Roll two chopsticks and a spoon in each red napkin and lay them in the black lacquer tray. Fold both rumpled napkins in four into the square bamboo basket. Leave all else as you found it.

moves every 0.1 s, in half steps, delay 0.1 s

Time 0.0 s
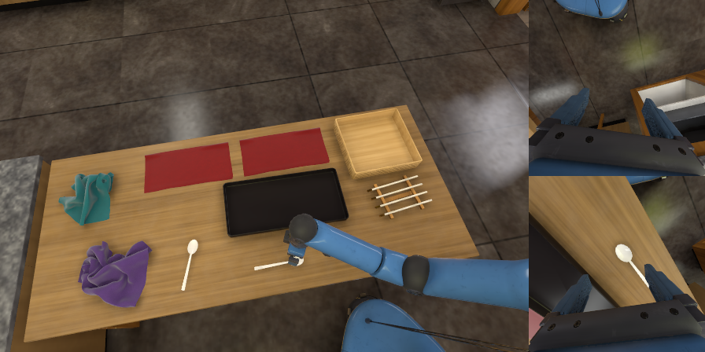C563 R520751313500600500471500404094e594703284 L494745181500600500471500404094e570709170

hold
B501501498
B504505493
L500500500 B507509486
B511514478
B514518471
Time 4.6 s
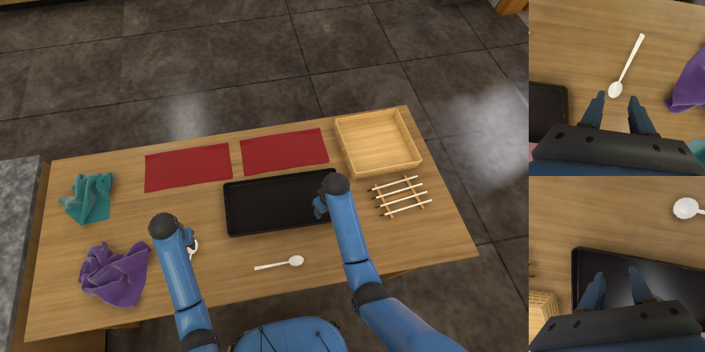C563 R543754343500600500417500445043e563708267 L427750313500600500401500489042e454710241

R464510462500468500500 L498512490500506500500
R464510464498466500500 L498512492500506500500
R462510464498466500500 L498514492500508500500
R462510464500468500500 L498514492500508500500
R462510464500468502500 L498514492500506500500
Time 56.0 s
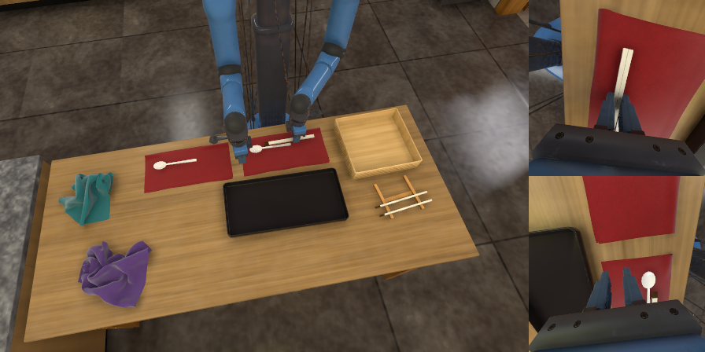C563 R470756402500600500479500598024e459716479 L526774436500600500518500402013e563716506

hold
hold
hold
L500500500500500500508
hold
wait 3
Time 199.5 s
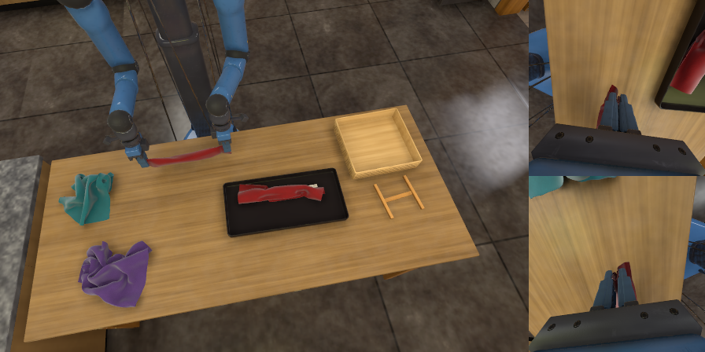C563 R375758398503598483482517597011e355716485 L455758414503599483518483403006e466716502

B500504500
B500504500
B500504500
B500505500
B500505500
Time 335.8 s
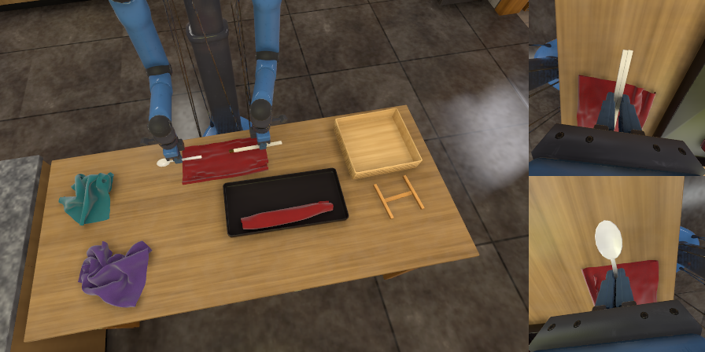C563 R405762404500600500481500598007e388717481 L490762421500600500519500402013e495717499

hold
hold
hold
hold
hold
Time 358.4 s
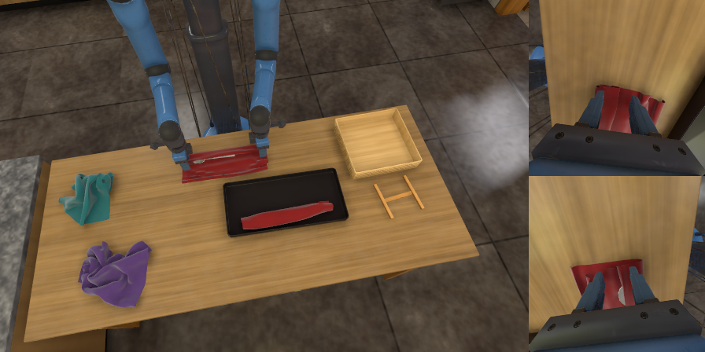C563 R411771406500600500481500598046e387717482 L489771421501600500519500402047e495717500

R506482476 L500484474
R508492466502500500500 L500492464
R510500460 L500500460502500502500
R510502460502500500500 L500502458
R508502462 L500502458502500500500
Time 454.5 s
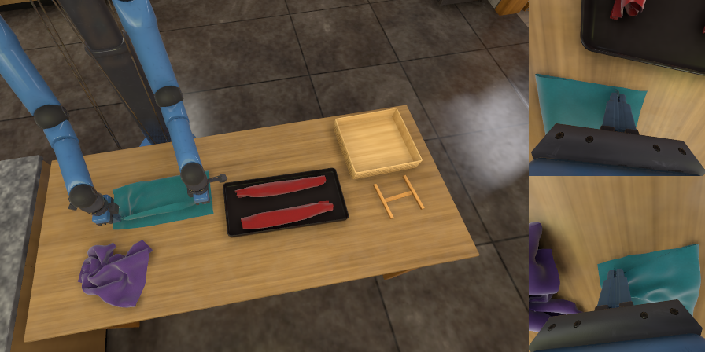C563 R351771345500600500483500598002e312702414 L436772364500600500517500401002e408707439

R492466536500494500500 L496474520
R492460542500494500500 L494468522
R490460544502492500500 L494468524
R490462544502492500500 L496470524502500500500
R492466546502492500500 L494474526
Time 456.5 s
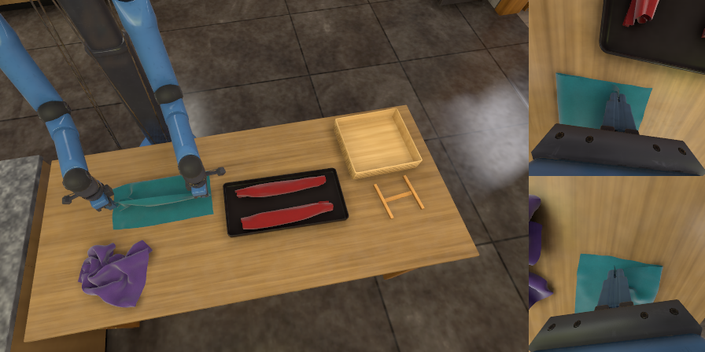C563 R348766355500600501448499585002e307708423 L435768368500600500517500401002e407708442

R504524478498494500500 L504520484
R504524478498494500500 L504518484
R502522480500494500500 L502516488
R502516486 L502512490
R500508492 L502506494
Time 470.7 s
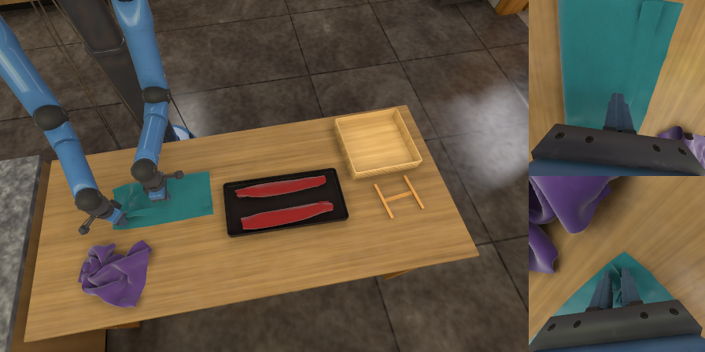C563 R356773343500600500409500542019e316698410 L399764364500600500517500401000e395710443

R500498500
R500498502500500500497
hold
R500500500500500500497
hold
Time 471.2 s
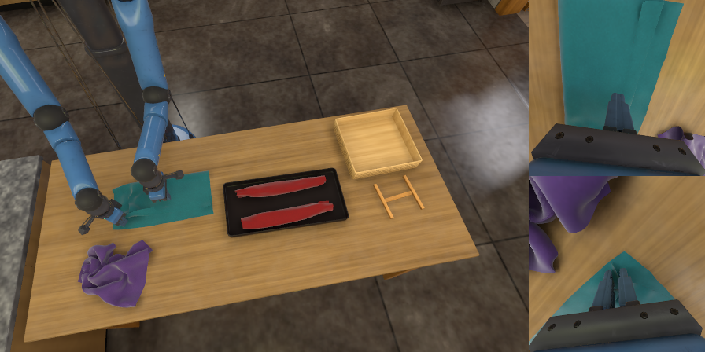C563 R356773343500600500409500542010e316698410 L399764364500600500517500401000e395710443

R500500500500500500497
hold
R500498500500500500497
hold
hold
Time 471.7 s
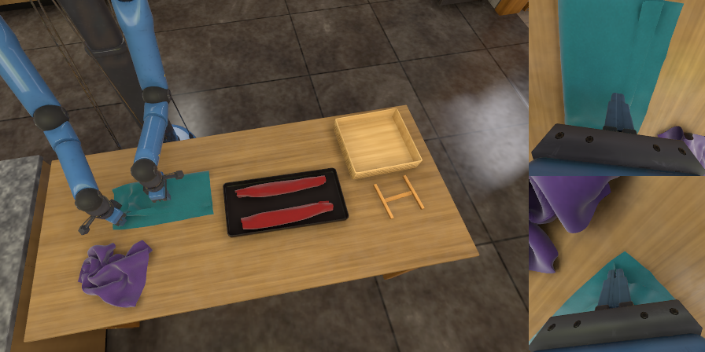C563 R356773343500600500409500542002e316698410 L399764364500600500517500401000e395710443

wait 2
R500500500500504500507
R498500500500510500500
R496498500500520500500
R496496500500526500500
R496496498500530500500
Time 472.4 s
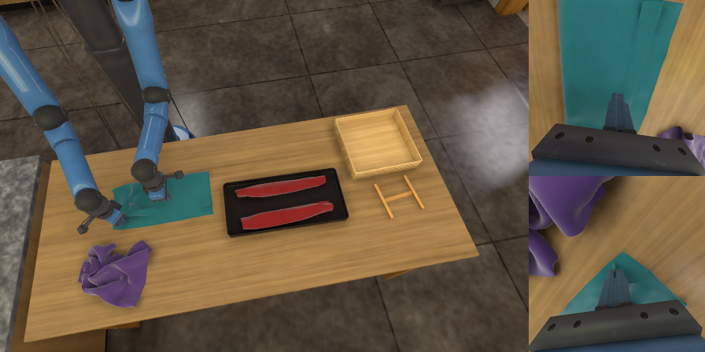C563 R355773343500600500415500552002e315698410 L399764364500600500517500401000e395710443

R496496498500532500500
R494496498500532500500
R494498498500532500500
R496498498500532500500
R496498498500532502500
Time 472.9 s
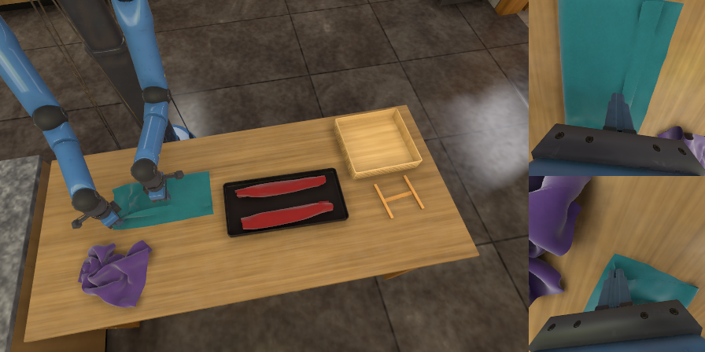C563 R354772342501600500434500575002e315699410 L399764364500600500517500401000e395710443

R494498496500532502500
R494498496500532500500
R494500496500532500500
R494502496500532500500
R496500494500532500500
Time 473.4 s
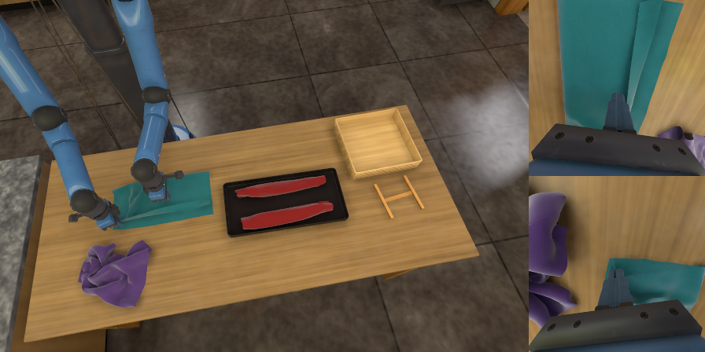C563 R353772341500600500460500592002e314698409 L399764364500600500517500401000e395710443

R496500494500532500500
R496500496500530500500
R494502496500528500500
R496500496500522500500
R498500498498514500500
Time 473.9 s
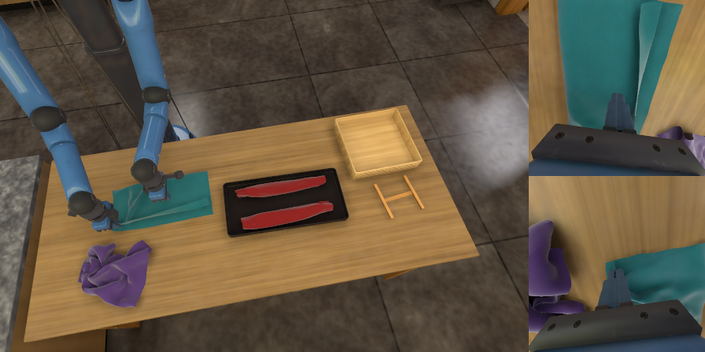C563 R351773340500600500487500599002e314697408 L399764364500600500517500401000e395710443

hold
R500500502500502500500
hold
hold
hold
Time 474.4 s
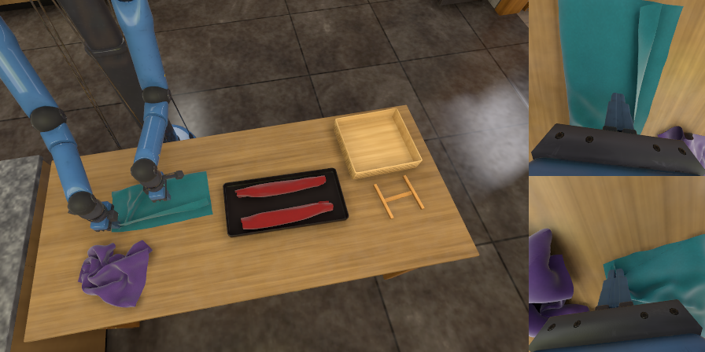C563 R351773339500600500492500600002e314698408 L399764364500600500517500401000e395710443

hold
L496504498500504500500
L490510496500508500500
L484516492500516500500
L478524488500522500500
L476528486500524500500
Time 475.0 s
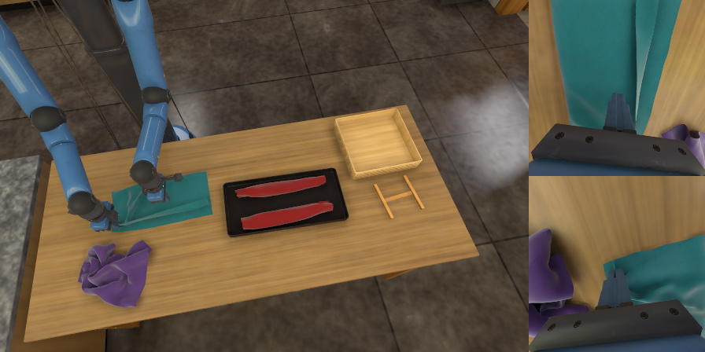C563 R351773339500600500492500600002e314698408 L397767362500600500508500400000e394709442

L478528484498526500500
L486522482498526500500
L496514480500524500500
L506508476500524500500
L512506474500524500500
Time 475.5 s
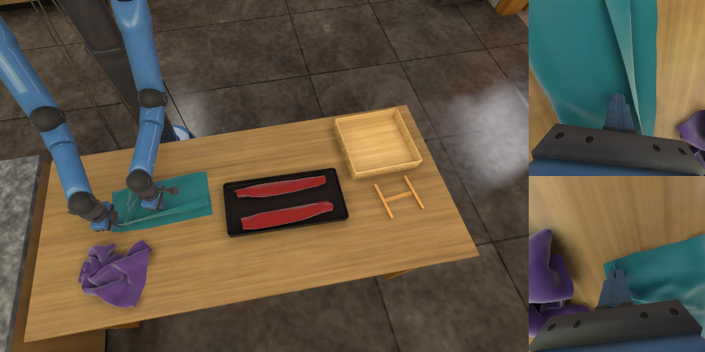C563 R351773339500600500492500600002e314698408 L393773358500600500486500401000e393707437

L514504474500524500500
L516502478500522500500
L520502486500516500500
L524500492498512500500
L528500498498508500500
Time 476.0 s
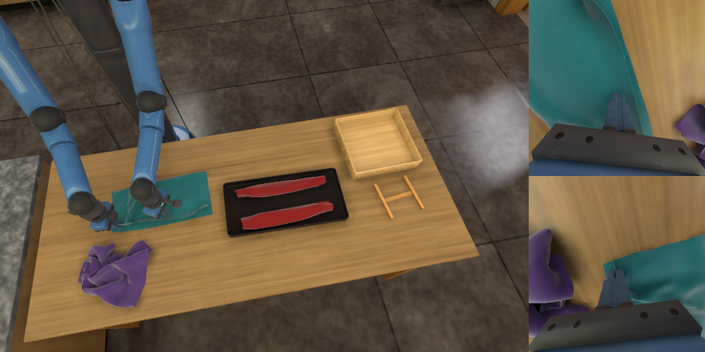C563 R351773339500600500492500600002e314698408 L398774351500600500465500406000e395703430

L530500502500506500500
L530500502500504500500
L530500502500504500500
L530500502500506500500
L530500502
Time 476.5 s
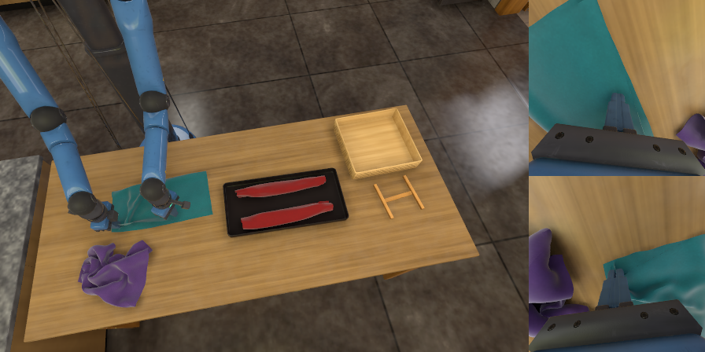C563 R351773339500600500492500600002e314698408 L405774352500600500461500408000e398703431

L530498502500504500500
L532498504
L530500506500502500500
L530500506
L530498506
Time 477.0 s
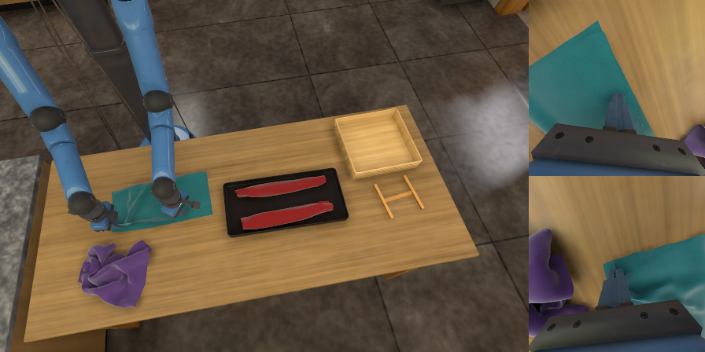C563 R351773339500600500492500600002e314698408 L414774353500600500458500409000e401703431

L530498506
L530500506
L530500506
L530500506
L528500506
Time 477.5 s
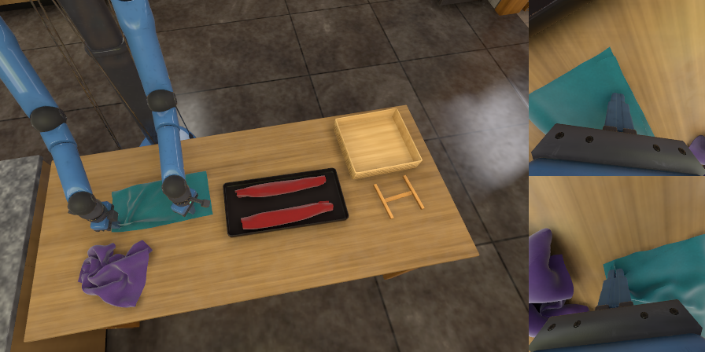C563 R351773339500600500492500600002e314698408 L422774354500600500457500409000e404703431

L530498506
L530498504
L530498504
L530500504
L530500504
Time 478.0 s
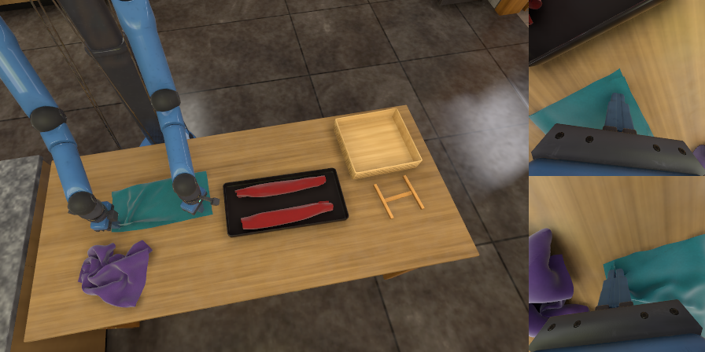C563 R351773339500600500492500600002e314698408 L431774356500600500458500409000e408702431

L530498502
L530498498
L528498494
L526498490
L524496488
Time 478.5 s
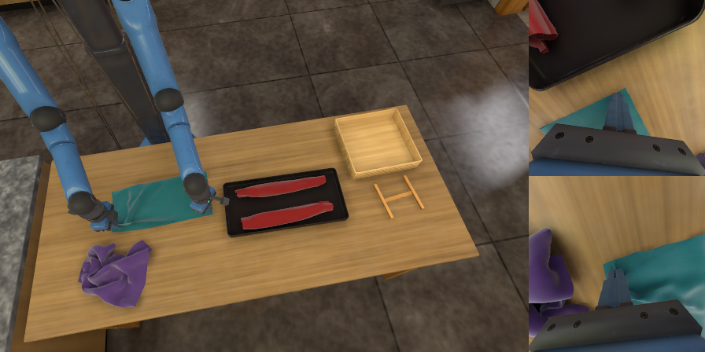C563 R351773339500600500492500600002e314698408 L439774355500600500458500409000e412700428

L518496490
L510498494
L504500498
hold
hold
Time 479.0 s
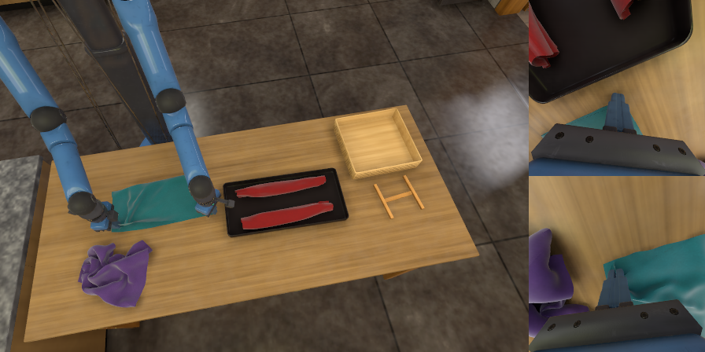C563 R351773339500600500492500600002e314698408 L443774354500600500457500409000e414698426

hold
R500500500500500500514
hold
hold
hold
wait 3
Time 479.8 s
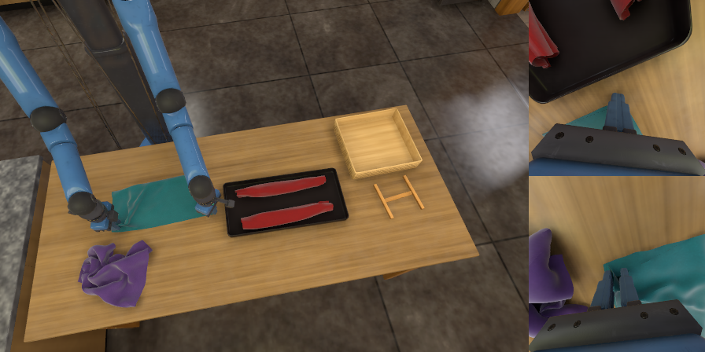C563 R351773339500600500492500600016e314698408 L443774354500600500457500409000e414698426

hold
R500490500 L496490502500498500500
R500482500 L492480504500494500500
R500470500 L484468508500492500500
R504462500500498500500 L476462510500488500500
R510466504500494500500 L466466512500486500500
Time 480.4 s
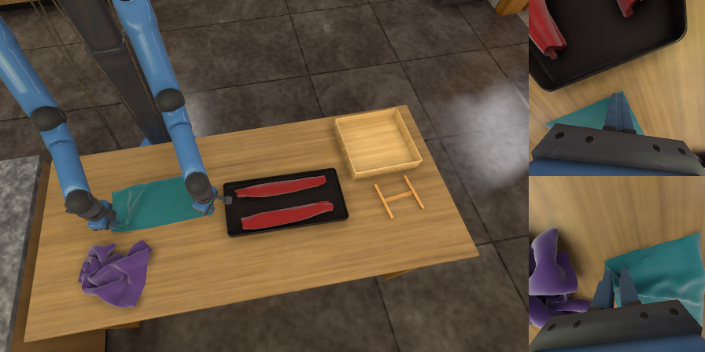C563 R352767339500600500491500600016e314698409 L439768355500600500463500407000e411701430

R518474510500490500500 L456478514500484500500
R524484518500486500500 L448490511500484500500
R528492522500484500500 L444496511500482500500
R530494522500482500500 L440500513502482500500
R530494522502484500500 L440500513500484500500
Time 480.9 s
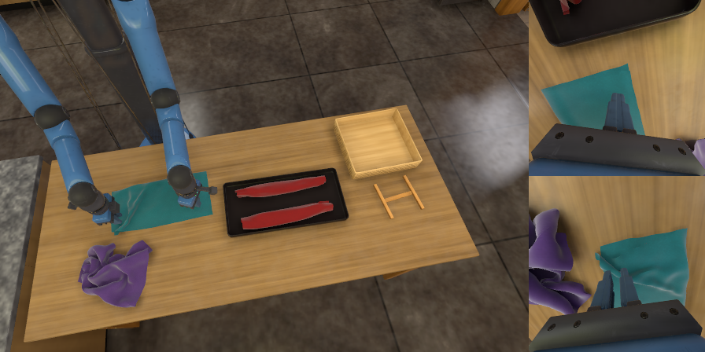C563 R358763344500600499478501598016e316699412 L425764358500600500479500402000e404706436

R528494522502484500500 L442500513500484502500
R526494520500484500500 L448500513500484502500
R520496516500488500500 L460500510500488500500
R514498510500494500500 L474500506500494500500
L488500502
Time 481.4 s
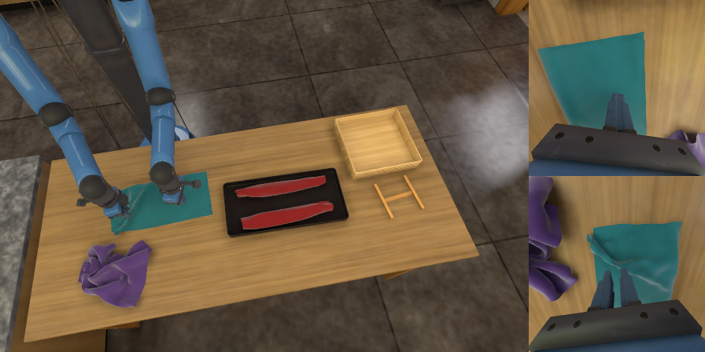C563 R364761348500600500467500594016e318699413 L413765361500600500490500400000e400708440

R502500500500498500500
hold
hold
R496502500500496498497 L498500500500498500500
R490506498500490498500 L496504502500496500500
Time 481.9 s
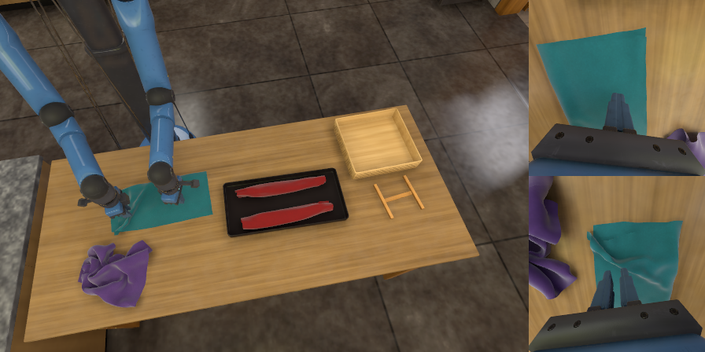C563 R365762348500600500465500594016e318699414 L412765361500600500491500400000e399708440

R482512496500482500500 L494508502500496500500
R476516494500476500500 L494512502500494500500
R472518492500472500497 L494514502500492500500
R472520492500470500500 L492514504500492500500
R476522492498472500497 L492514504500494500500
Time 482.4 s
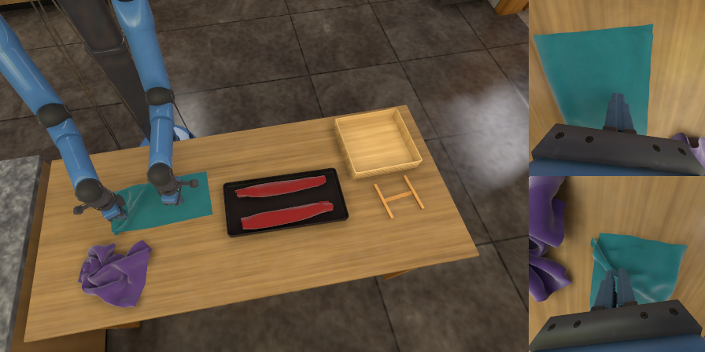C563 R359766347500600500447500585009e316700414 L411768361500600500497500400000e399709441

R480522494498476500500 L494516502500496500500
R486522496500482500497 L498518502
R494522496500486500500 L498516502500498500500
R498520496500490500500 L500516500
R498518498500492500500 L500516500
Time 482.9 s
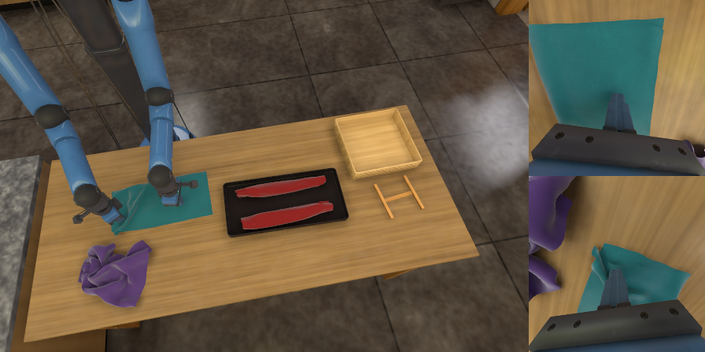C563 R355773345500600500431500573000e314700412 L410773362500600500500500400000e398709441

R500516498 L500514500
R500512500 L500510500
R500506500 L500506500
R500504500 L500504500
hold
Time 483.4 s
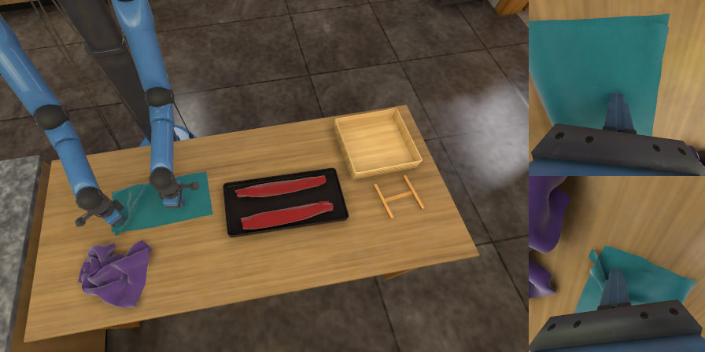C563 R355775345500600500430500571000e315700412 L410775362500600500500500400000e398709441

hold
hold
R498502500
R494502500
R490502498500502500500
R488502496500504502500
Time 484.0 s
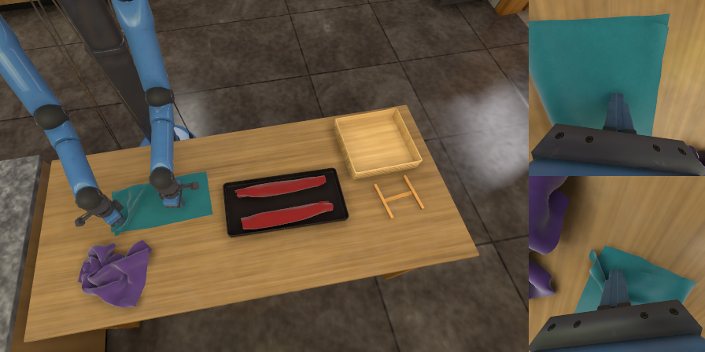C563 R354775345501600500430500572000e314700412 L410775362500600500500500400000e398709441

R486502496500506502500
R484502496500506500500
R484502498500506500500
R484502498
R484502496500504500500
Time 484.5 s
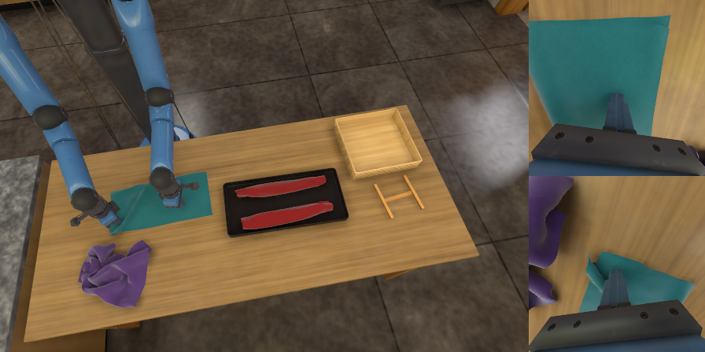C563 R350775344500600500434500575000e312701412 L410775362500600500500500400000e398709441

R486502496500506500500
R490502498
R494502498
R496502500
hold
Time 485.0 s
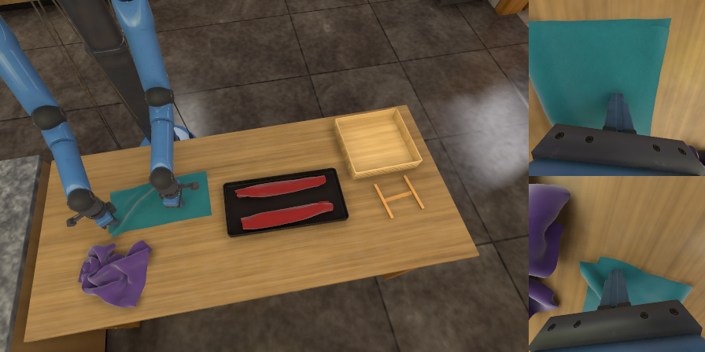C563 R348775343500600500436500577000e311701412 L410775362500600500500500400000e398709441

hold
R498490500500504500500 L500490500500504500500
R500478502500508500500 L500478498500508500500
R504466506500516500500 L500466496500512500500
R510460512500524500500 L500462494500516500500
R516466520500530500500 L500466492500518500500
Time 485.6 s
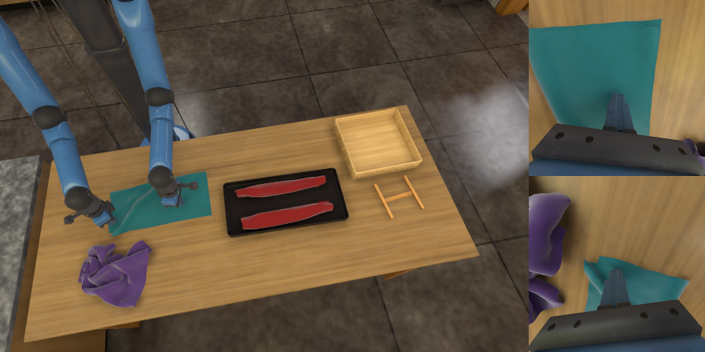C563 R349770344500600499443501582000e311703415 L410770361500600500493500400000e398708440

R522476526502532500500 L500476490500518500500
R524480526502534500500 L500482490500518500500
R524482528500536500500 L500484490500518500500
R524484528500536500500 L498486490500518500500
R524484528500534500500 L498484490500518500500
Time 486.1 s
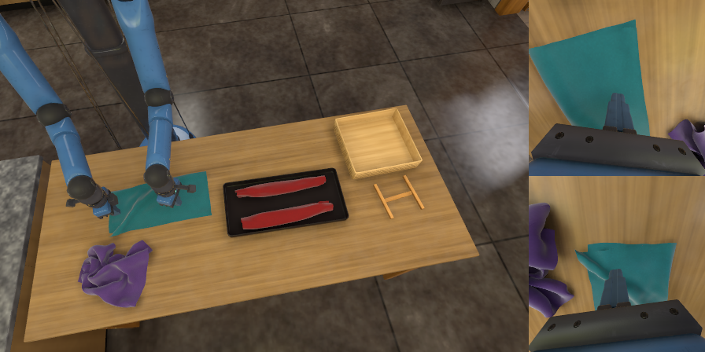C563 R354764351500600500472500596000e312705419 L410764358500600500476500403000e399707438

R524482528500534500500 L498484492500518500500
R524482528502536500500 L500484492500518500500
R524484530502536500500 L500486490500518500500
R524488528500534500500 L498488490500518500500
R526492530500534500500 L496490490500518500500
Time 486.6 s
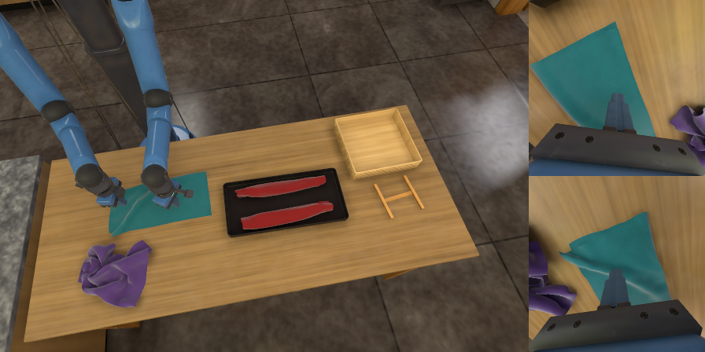C563 R360759358500600500502500600000e313706422 L410760356500600500461500408000e399706435

R528494530500536500500 L496492490500518500500
R528496532500536500500 L498494490500518500500
R528496532500534498500 L498496490500518500500
R528498532500534498500 L496496490500518500500
R528498532502536500500 L496494490500518500500
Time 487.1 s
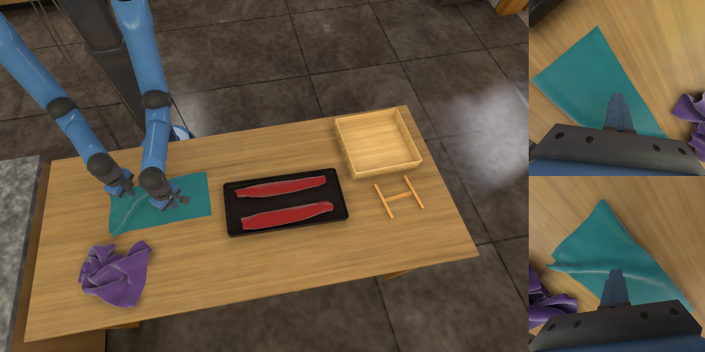C563 R369758367500600499538501592000e315707427 L409759353500600500444500417000e399704432

R528498530502536500500 L496494490500518500500
R528498530500534500500 L496496490500518500500
R526498530500534500500 L496496490500518500500
R524496528500532500500 L496494492500516500500
R520498520500522500500 L498496494500512500500
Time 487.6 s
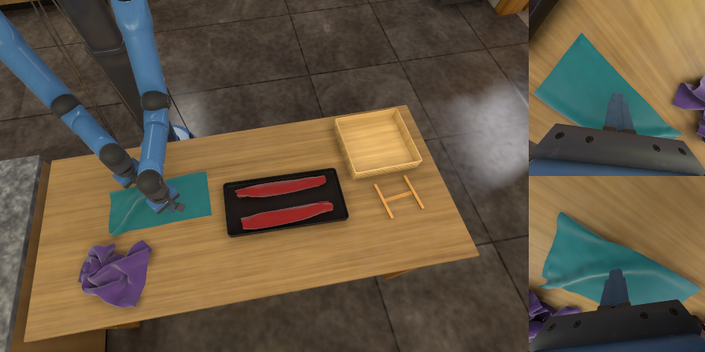C563 R376757376500600500567500575000e318707430 L408757350500600500430500428000e399702429

R512498512500514500500 L498498496500508500500
R506498506
R502500502500502498500
hold
hold
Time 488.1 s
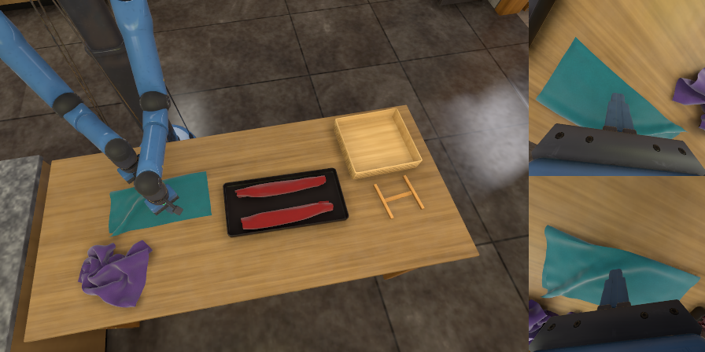C563 R378757378500600500573500568000e318707431 L407757349500600500427500432000e399702429

hold
B499504495
B497511487
B495519478
B493526470
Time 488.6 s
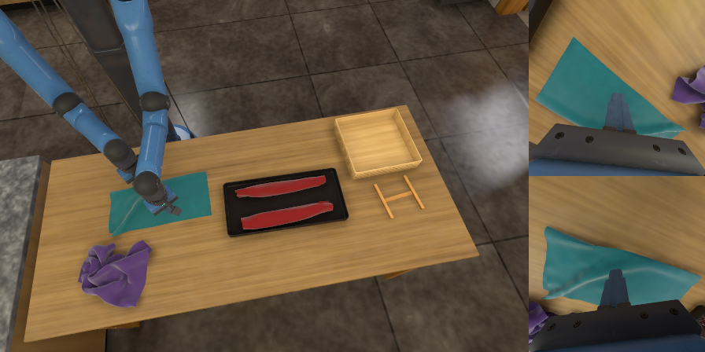C563 R378757378501600500575500566000e320707433 L406757348500600500425500434000e400702428

R504498504500500502500 B492533462
B491538455
B490542449
L500500498 B489546445
B489549442
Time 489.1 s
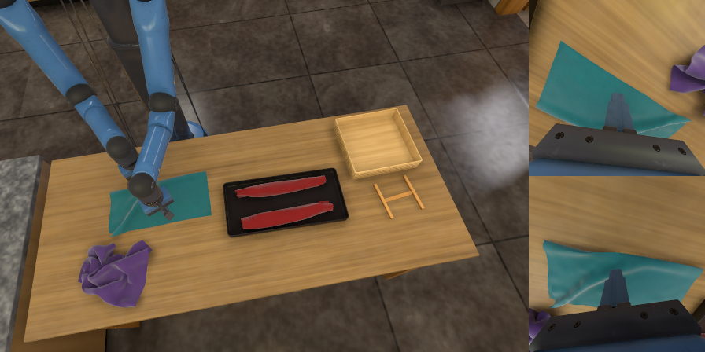C563 R379757381500600500585500553000e331707445 L402757347500600500415500447000e409702426

B489550440
B489549441
B489548443
B490546446
B490542450
